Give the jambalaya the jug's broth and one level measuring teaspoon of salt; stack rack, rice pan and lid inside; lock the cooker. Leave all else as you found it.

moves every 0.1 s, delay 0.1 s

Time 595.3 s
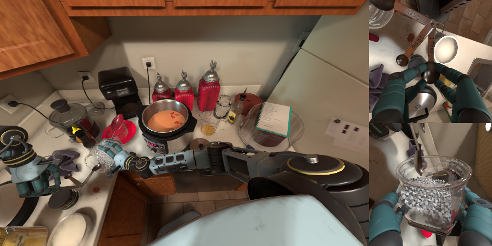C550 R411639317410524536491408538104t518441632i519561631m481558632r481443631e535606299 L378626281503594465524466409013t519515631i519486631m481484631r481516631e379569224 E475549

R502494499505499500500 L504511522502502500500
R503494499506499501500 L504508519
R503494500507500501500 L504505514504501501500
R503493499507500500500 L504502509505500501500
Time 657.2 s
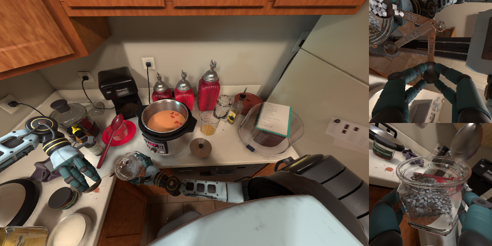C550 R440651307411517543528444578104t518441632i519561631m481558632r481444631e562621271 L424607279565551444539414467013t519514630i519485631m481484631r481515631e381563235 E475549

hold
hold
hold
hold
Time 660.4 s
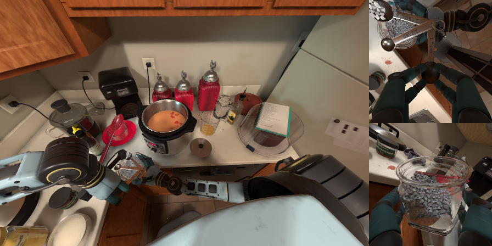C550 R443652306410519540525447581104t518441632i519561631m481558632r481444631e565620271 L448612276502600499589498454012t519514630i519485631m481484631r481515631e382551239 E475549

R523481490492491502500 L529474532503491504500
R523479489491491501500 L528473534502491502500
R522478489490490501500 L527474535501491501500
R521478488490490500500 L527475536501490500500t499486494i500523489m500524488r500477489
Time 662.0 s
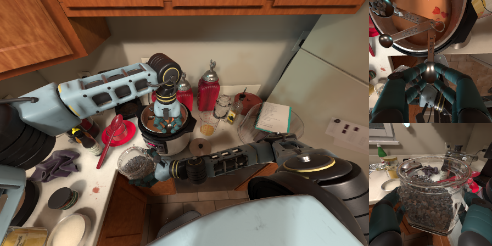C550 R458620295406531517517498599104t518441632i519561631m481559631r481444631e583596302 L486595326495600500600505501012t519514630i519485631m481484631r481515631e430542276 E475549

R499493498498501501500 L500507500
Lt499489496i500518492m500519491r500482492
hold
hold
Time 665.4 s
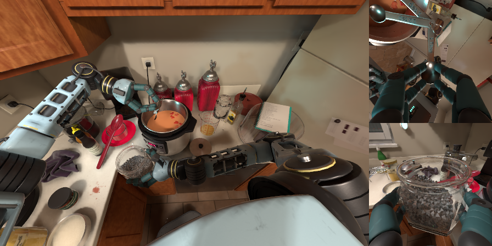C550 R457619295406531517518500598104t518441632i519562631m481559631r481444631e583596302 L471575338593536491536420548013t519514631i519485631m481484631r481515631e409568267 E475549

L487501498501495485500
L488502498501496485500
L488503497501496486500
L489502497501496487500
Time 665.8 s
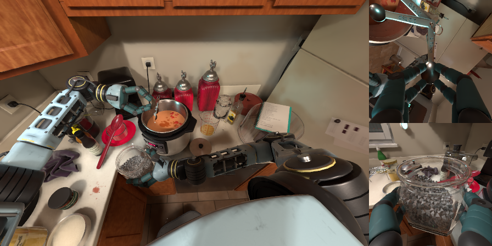C550 R457619295406531517518500598104t518441632i519562631m481559631r481444631e583596302 L466575338598518497518415550013t519514631i519485631m481484631r481515631e406575263 E475549

L489502497500496488500
L489503496500496488500
L490504496501496487500
L490505496501496487500
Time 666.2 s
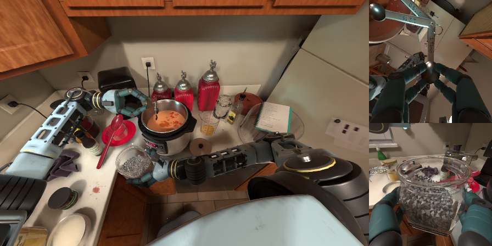C550 R457619295406531517518500598104t518442632i519562631m481559631r481444631e583596302 L462576338600503502502413550013t519514631i519485631m481484631r481515631e405581260 E475549

L491505496501496488500
L491506495502496488500
L491506495503496488500
L492507495504496487500
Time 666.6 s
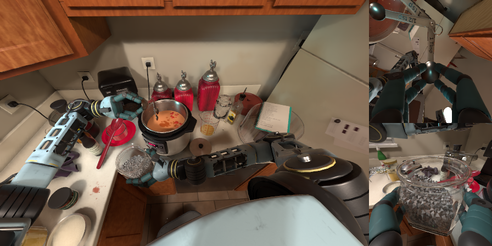C550 R457619295406531517518500598104t518442632i519562631m481559631r481444631e583596302 L458578337599488507486413548013t519514631i519485631m481484631r481515631e405587256 E475549

L493507495505496488500
L494508495505496489500
L495506495504497492500
L497505496503498494500
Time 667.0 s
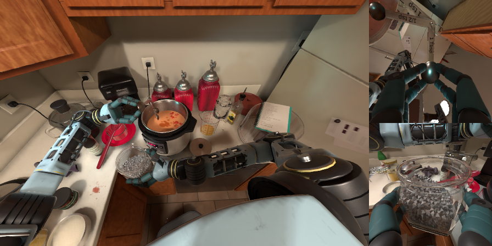C550 R457619295407531517518500598104t518442632i519562631m481559631r481444631e583596302 L455581337596474510472414542013t519514631i519485631m481484631r481515631e407592254 E475549

hold
hold
hold
hold
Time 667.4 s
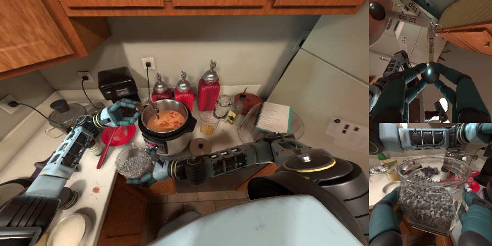C550 R457619295407531517518500598104t518442632i519562631m481559631r481444631e583596302 L454582336595470511468414540013t519514631i519485631m481484631r481515631e408593253 E475549

hold
hold
L502498497
hold
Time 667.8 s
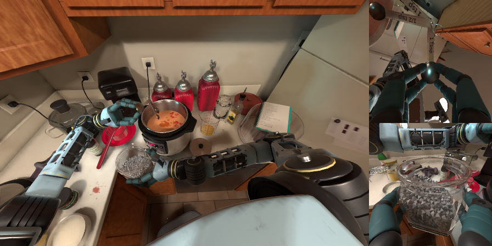C550 R457619295406531517518500598104t518442632i519562631m481559631r481444631e583596302 L454582336595470511468414540013t519514631i519485631m481484631r481515631e408593253 E475549

hold
L501499498
hold
hold
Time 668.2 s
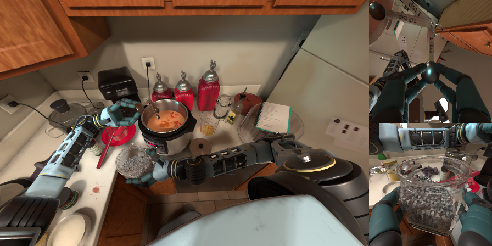C550 R457619295406531517518500598104t518442632i519562631m481559631r481444631e583596302 L455581336595470511468414540013t519514631i519485631m481484631r481515631e408593253 E475549

hold
L502497498500500501500
L503495499499501503500e496492503
L505491500497502507500
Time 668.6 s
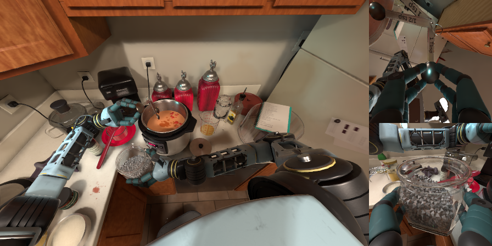C550 R457619295406531517518500598104t518442632i519562631m481559631r481444631e583596302 L455581336595471511469414541013t519514631i519485631m481484631r481515631e407592253 E475549

L507487501495504510500
L510485501495504512500t499488495i500519491m500521491r500480491
L511485501495505513500t499486494i500522490m500523489r500478490
L512486501497504514500t499485493i500524488m500525487r500475488
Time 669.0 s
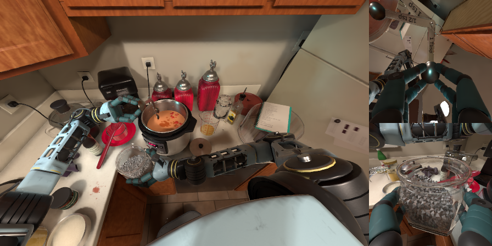C550 R457619295407531517518500598104t518442632i519562631m481559631r481444631e583596302 L458577337598482508481414547013t519514631i519485631m481484631r481515631e405586256 E475549

L512487501498505515500t499484493i500525487m500527487r500474487
L512487500499504515500
L512488500499504514500
L513489499500505514500
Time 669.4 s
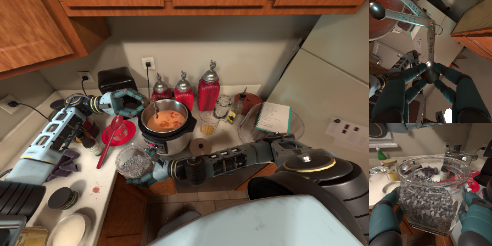C550 R457619295406531517518500598104t518442632i519562631m481559631r481444631e583596302 L461574338600500503499413550012t519514631i519485631m481484631r481515631e404578260 E475549

L514490499500505515500
L514491499500505515500t499486494i500522490m500523489r500478490
L515491498500505515500t499485493i500524488m500525487r500475488
L516492498500505516500t499486494i500522490m500523489r500478490
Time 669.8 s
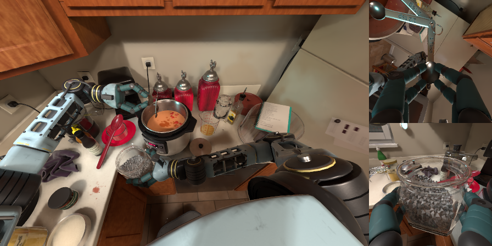C550 R457619295406531517518500598104t518442632i519562631m481559631r481444631e583596302 L465571338599516497515415550013t519514631i519485631m481484631r481515631e406573263 E475549

L516493497500505517500t499488495i500519491m500521491r500480491
L517494496500505518500t499486494i500522489m500523489r500478489
L517496495500506520500t499485493i500524488m500525487r500475488
L518498495501506521500t499486494i500522490m500523489r500478490
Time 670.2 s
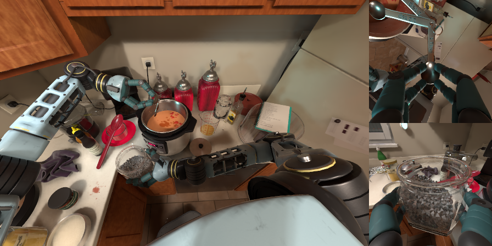C550 R457619295406531517518500598104t518442632i519562631m481559631r481444631e583596302 L472570338592538490538421548013t519514631i519485631m481484631r481515631e410562269 E475549

L518500494502507522500t499485493i500524488m500525487r500475488
L514502492504506524500t499484493i500525487m500527487r500474487
L509506491505506525500
L499511488507504527500
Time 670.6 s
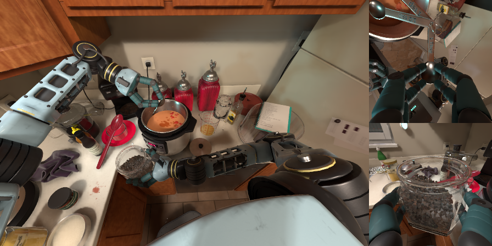C550 R457619295406531517518500598104t518442632i519562631m481559631r481444631e583596302 L477571336577562485561433542012t519514631i519485631m481484631r481515631e415553272 E475549

L488516486508501529500
L472521484508497530500
L458525484506493529500
L449530484503488527500
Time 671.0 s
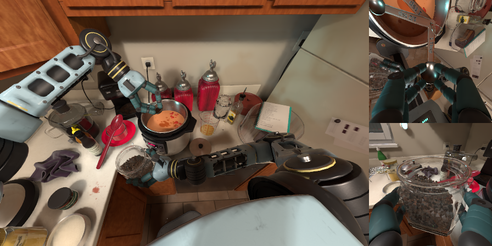C550 R457619295406531517518500598104t518442632i519562631m481559631r481444631e583596302 L471578332551586491581455537012t519514631i519485631m481484631r481515631e409548268 E475549

L447534485501485524500
L450540485500484522500
L456546485499483520500
L463551484498482517500
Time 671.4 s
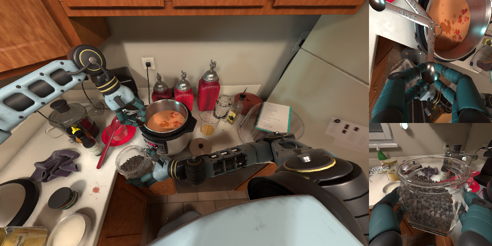C550 R457619295406531517518500598104t518442632i519562631m481559631r481444631e583596302 L452591328525597500583479552012t519514630i519485631m481484631r481515631e399548261 E475549

L470556484497482515500
L476559484497482513500
L480561485497482511500e497516498
L483562487498483509500
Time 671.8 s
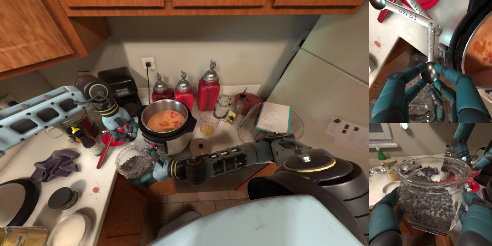C550 R457619295406531517518500598104t518442632i519562631m481559631r481444631e583596302 L441612323508600500571495570012t519514630i519485631m481484631r481515631e395553258 E475549

L484562490498485508500
L488562494498489506500
L492560498499492505500
L496556502
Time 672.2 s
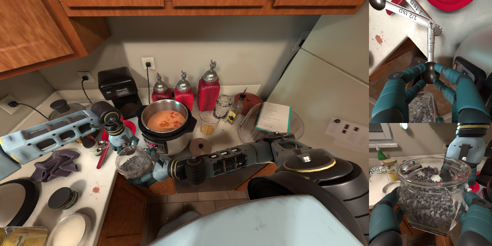C550 R457619295407531517518500598104t518442632i519562631m481559631r481444631e583596302 L435634321499600497558503581012t519514631i519485631m481484631r481515631e397562259 E475549

L499551504
L500546505
L500542505
L501536504
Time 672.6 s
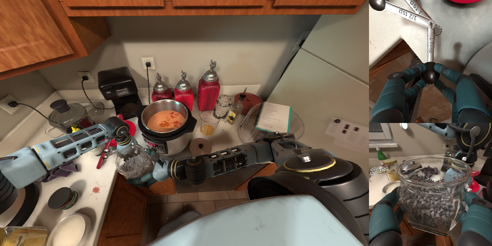C550 R457619295407531517518500598104t518442632i519562631m481559631r481444631e583596302 L434653322497600497556504583012t519514631i519485631m481484632r481515631e402570261 E475549

L501530503
L501520501
L501511500
L501505499
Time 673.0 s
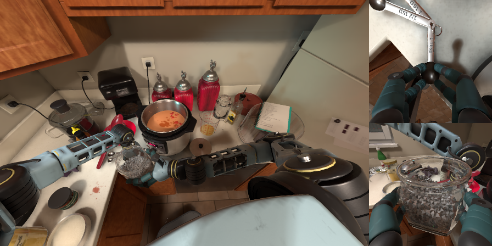C550 R457619295407531517518500598104t518442632i519562631m481559631r481444631e583596302 L434663324497600497556504582012t519514631i519485631m481484632r481515631e406575262 E475549

L501501499t500489495i500518492m500520491r500482492
hold
L501499499500500500500
hold
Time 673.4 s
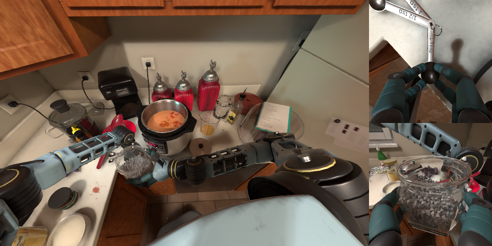C550 R457619295406531517518500598104t518442632i519562631m481559631r481444631e583596302 L434664324497600498556504582013t519514630i519485631m481484631r481515631e406575263 E475549

hold
L500499498t500489496m500519492
Lt500495498i500511495m500512495r500489495
Lt500505500i500498499m500499498r500501499
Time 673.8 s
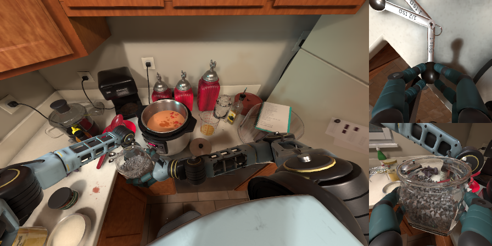C550 R457619295406531517518500598104t518442632i519562631m481559631r481444631e583596302 L434664324497600497556504582012t519514630i519485631m481484632r481515631e406575263 E475549

Lt500512501i500489500m500490500r500511500
Lt499513501i500486500m500488500r500512500
hold
Lt500504500i500494500
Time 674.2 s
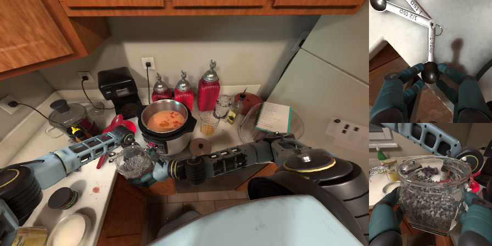C550 R457619295406531517518500598104t518442632i519562631m481559631r481444631e583596302 L434664324497600497556504582033t519525631i519476631m481476631r481524631e406575263 E475549

Lt500501500m500498500r500502500
hold
hold
hold
